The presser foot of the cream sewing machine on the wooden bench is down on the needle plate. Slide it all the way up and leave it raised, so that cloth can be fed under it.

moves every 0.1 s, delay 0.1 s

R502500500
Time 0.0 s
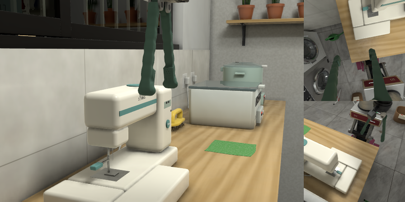C508 R504515393499600500538500593096e585407394

R500501501501502500500
R497503503502505501492
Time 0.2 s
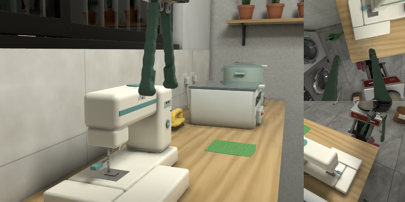C508 R504515394499600501539500592096e584407394

R492507507504510502500
R486512511506515503491
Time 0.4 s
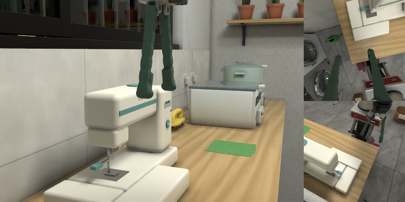C508 R502517395498600503545498589088e583408394

R479516515509520504500
R475518517510524504491
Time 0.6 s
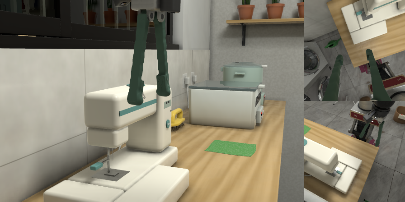C508 R497521399497599510558494581079e578410391

R472518517511526505500
R471518518512527505492
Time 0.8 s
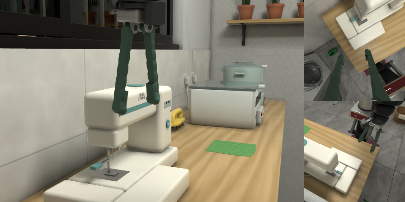C508 R491525402497598518573490568070e572415388

R471519518512527505500
R471519518512527505491
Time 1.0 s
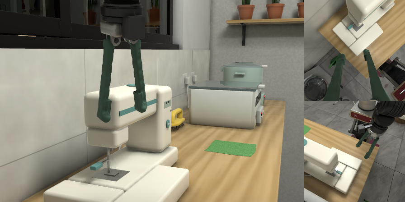C508 R482530408499596529588487545058e564421383

R472519520513527505500
R473520520512527506494
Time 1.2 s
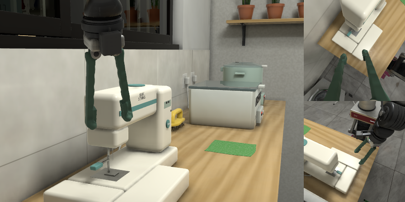C508 R477533411502593535594487530053e556429379

R477522520512527506500
R481522521512526505500
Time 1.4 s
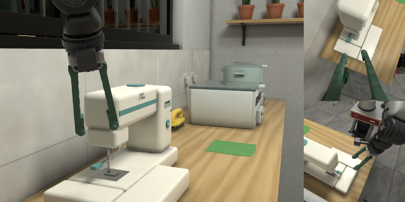C508 R472538416507590543599489508047e548439376

R486522520511524505500
R493522520509522504500
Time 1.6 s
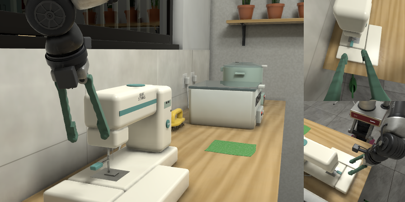C508 R468543420513587548599492488047e542450375

R499519518508518504500
R503516515507515503500
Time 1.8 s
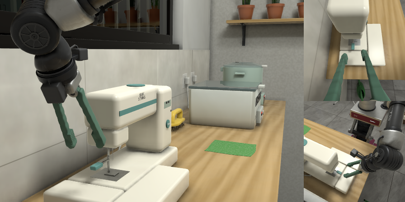C508 R467548425518584551596495473047e537459376

R504511511506511503500
R504507507504507502500
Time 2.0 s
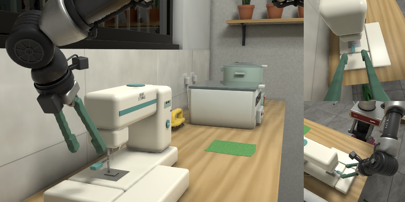C508 R467551427522582553593499464047e535463376

R504502504502504501500
R504500501
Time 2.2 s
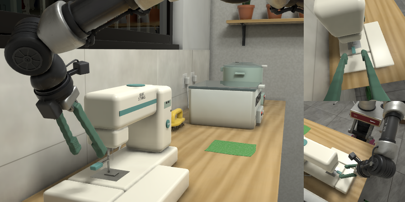C508 R467552428523582553592500461047e535465377

hold
hold
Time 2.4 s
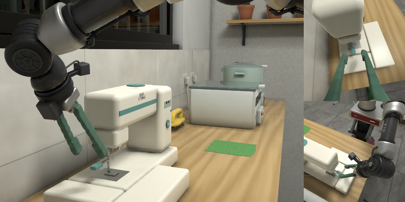C508 R468552428523582553592500461047e535465377

hold
hold
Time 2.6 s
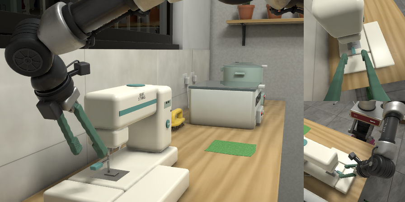C508 R467552428523582553592500461047e535465377

hold
R503498500
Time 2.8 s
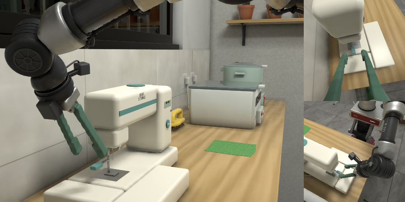C508 R467552428523582553592500461047e535465377

hold
hold
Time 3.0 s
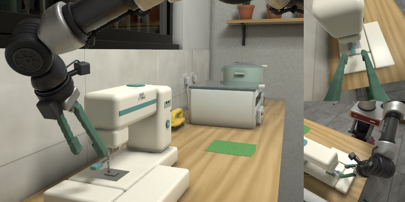C508 R468552428523582553592500461047e535465377

R503500500
R504504503
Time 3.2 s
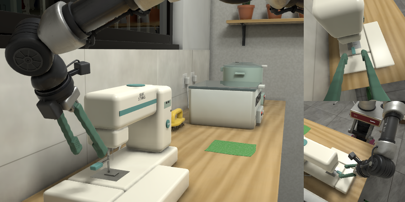C508 R468552428523582553592500461047e535465377

R505510507
R506516511
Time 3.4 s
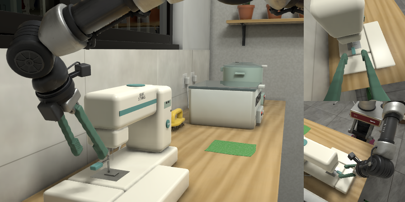C508 R468554430523582553592500461047e535466377

R506519514
R506519513500499501500
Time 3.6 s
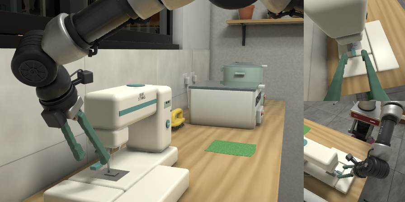C508 R469558433523582553592500461047e534467378

R506518511500499501494
R506512508
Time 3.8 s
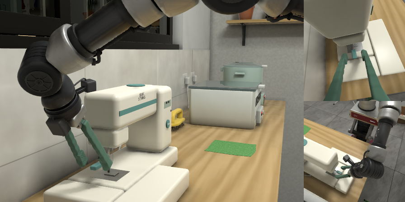C508 R470563435522582553592500461047e533469379

R505507506500500500484
R504503503
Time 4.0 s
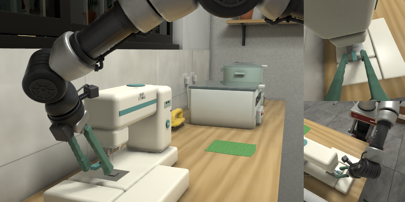C508 R470565437522582553592500461031e533469380

R503501501
hold
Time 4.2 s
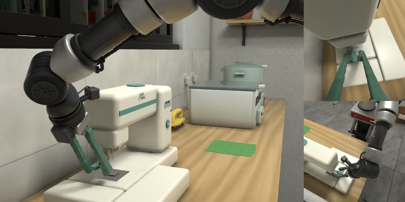C508 R470565437522582553592500461031e533470380

R502499500500500501469
hold
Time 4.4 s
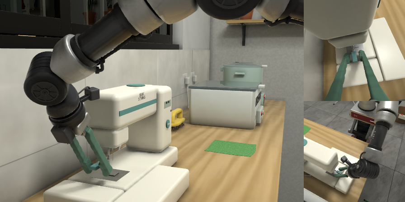C508 R470566437522582553592500461017e533470380

R503499499500500500500
hold
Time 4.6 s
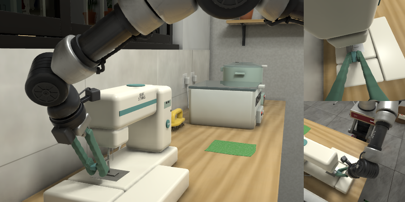C508 R470566437522582553592500461012e533470380

hold
R502494500
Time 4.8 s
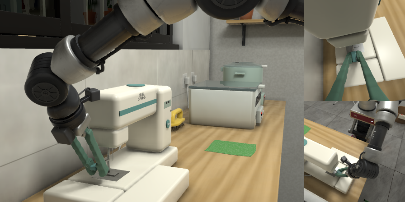C508 R470566437522582553592500461012e533470380

R502490500
R502486500
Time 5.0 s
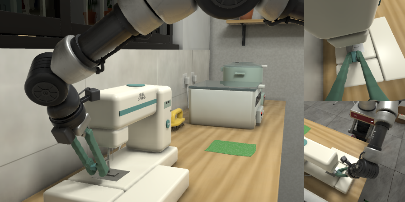C508 R470565437522582552592500461011e533469380

R502483500
R502483500
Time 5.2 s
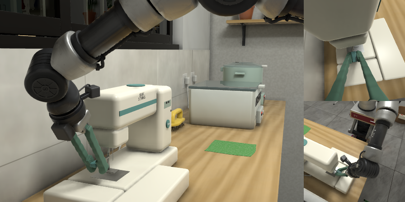C508 R470563437522582552592500461011e534468380

R502481499
R502484499
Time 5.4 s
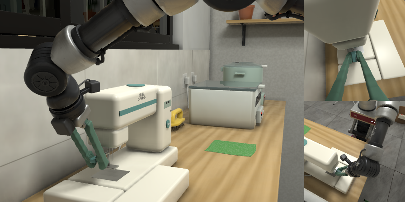C508 R470560437522582552592500461012e534466380

R502490499
hold
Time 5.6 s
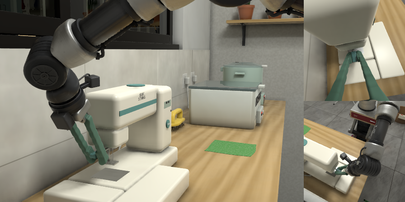C508 R470559437522582552592500461012e534465380

hold
R502496500501500500528
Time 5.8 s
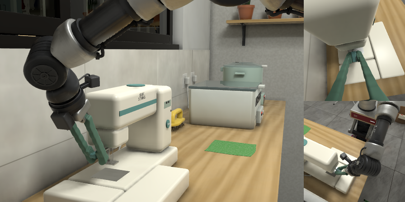C508 R470559437522582552592500461012e534465380

hold
hold
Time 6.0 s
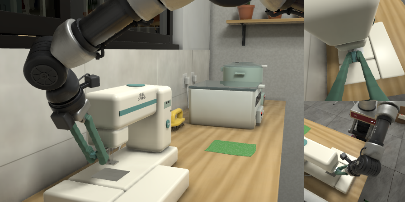C508 R470558438522582553592500461031e534465380

hold
hold
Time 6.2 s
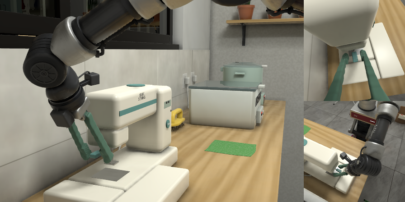C508 R470558438522582553592500461040e534465380

hold
R503497497500500500511
